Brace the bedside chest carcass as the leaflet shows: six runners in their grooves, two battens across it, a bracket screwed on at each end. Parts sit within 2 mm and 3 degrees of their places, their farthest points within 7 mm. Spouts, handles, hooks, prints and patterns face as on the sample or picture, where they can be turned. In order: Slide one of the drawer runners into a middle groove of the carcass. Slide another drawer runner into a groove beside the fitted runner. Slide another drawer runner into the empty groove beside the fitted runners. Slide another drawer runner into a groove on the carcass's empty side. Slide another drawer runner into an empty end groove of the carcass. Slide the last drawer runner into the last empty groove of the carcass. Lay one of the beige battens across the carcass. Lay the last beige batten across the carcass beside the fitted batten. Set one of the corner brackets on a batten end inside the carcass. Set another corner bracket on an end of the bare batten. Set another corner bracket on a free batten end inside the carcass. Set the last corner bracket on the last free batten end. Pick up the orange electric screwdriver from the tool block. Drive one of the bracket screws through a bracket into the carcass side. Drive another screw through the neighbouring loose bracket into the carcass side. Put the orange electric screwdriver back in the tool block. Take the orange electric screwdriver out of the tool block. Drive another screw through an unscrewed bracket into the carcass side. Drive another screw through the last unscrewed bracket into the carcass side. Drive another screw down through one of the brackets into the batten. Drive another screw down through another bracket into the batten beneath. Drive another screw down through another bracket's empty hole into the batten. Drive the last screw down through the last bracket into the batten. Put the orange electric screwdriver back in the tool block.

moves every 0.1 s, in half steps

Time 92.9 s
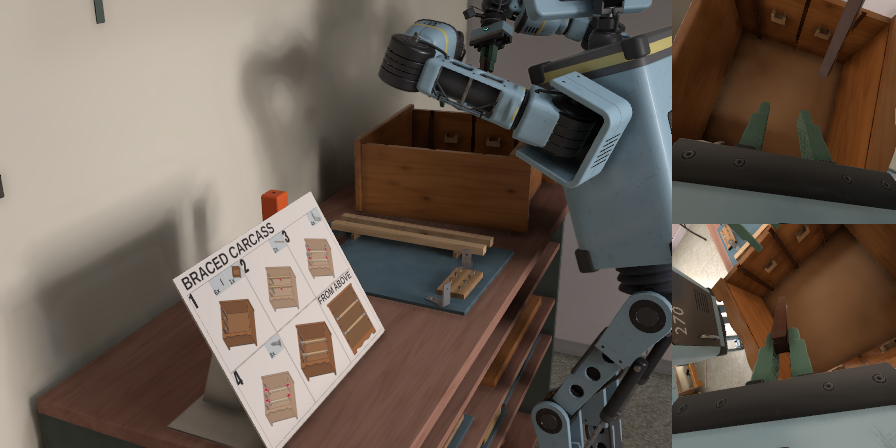C521 R600603796482581444438535570013e681584812 L569620757516581556595503468034e534572657

R525494508505572445500e520464494 L411546408481504508500
R525496510505576447500e521460492 L411548408481504508500e478524422
R523494510505576451500e519464492 L411546410481504508532e485520425
R523492510506578455500e517468490 L411542410483506508500e491518429
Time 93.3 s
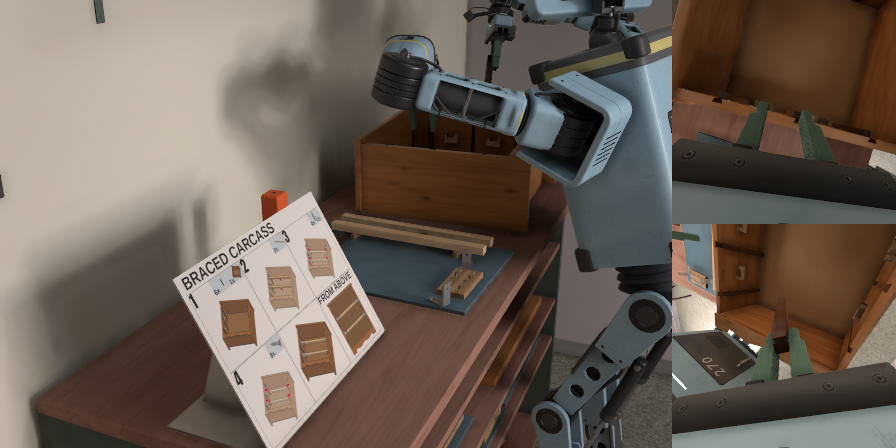C521 R606602798486590458502543590013e686576810 L549629737513589543593504464045e529577640

R525498510508580457500e515474493 L411550410481504508500
R525496508508582461500e519470490 L411548410481504508500
R525494510509582463500 L411544410481504508500
R525492510509584467500 L411544408481504508500
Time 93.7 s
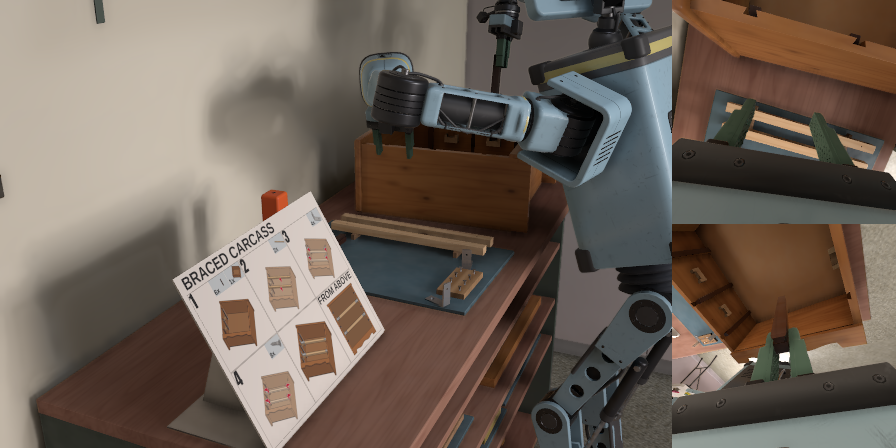C521 R611601800490595472565527571013e690570808 L530640716509595530592503461066e528583625

R523492510511586471500 L411544410483504508500
R525494510513586473500 L411546410483504508500e506518453
R525494510514586475500 L411546408481504508500e506514461
R523492508514586481500 L411542410481506508500e505510471
